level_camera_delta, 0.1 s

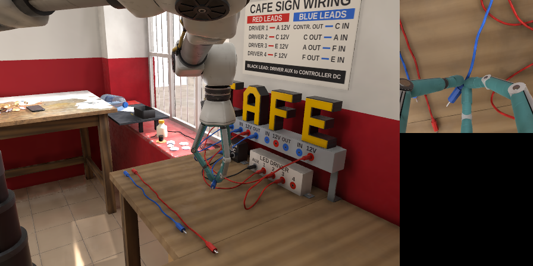R 44 343 708, 1 100 1, 99 -1 -16, 0, tips 0 -10 198, 2 2 199, -6 4 197. Base. Camera 433, 0 30 95, 100 0 0

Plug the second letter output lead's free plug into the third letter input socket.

R510477521500458499504t500513496i484490492m511493495 B500500500
